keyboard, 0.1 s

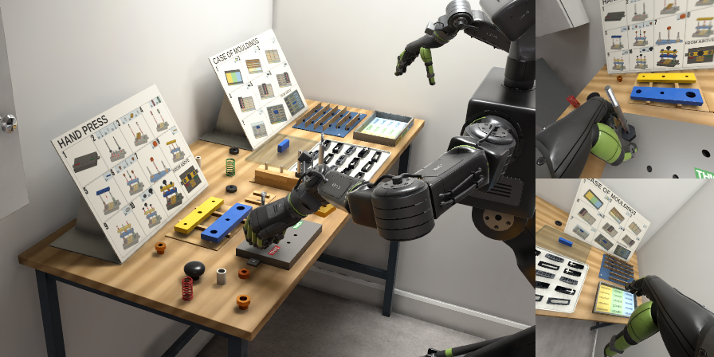R 440 596 1942, -1 100 0, -69 -1 73, 96, tips 15 -12 123, 21 106 124, 4 106 125, -13 107 122, -28 104 102. L 9 786 1325, -7 92 38, 99 1 16, 23, tips 15 -20 124, 15 -73 125, 7 -44 74, -10 -40 66, -21 -39 60. Base. Camera 828, 1 43 90, 100 -2 0

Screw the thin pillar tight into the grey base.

R> w1 L> a1 f1 w1 q1
